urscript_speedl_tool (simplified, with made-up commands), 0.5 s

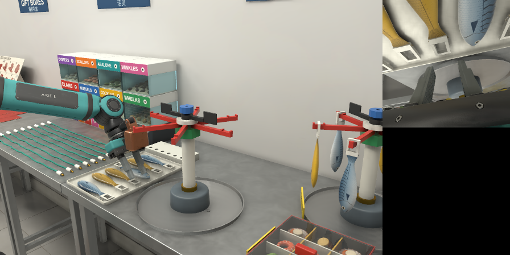R -186 478 1023, 42 83 -38, 67 0 74, 37. Base. Camera 528, -1 31 95, 100 3 0

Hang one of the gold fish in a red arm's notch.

speedl(in_tool([0.033, -0.002, 0.051, 0.00, 0.00, 0.00]), a=5)
rq_move(168)
set_base([0.000, 0.000, 0.000])
